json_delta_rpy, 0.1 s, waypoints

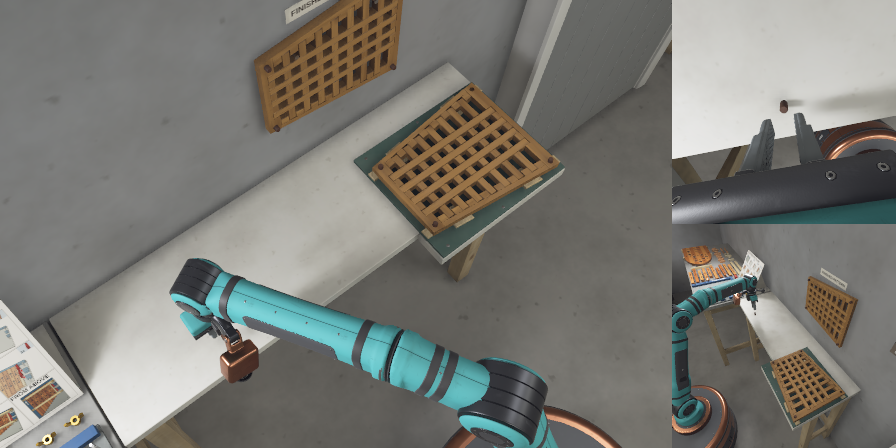R 774 294 76, 0 0 -100, -13 -99 0, 25. Camera 268 433 1419, 33 -32 -89, -70 -71 -1

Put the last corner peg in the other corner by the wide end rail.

{"arm": {"position": {"x": -0.2, "y": -0.7, "z": -7.5}}}
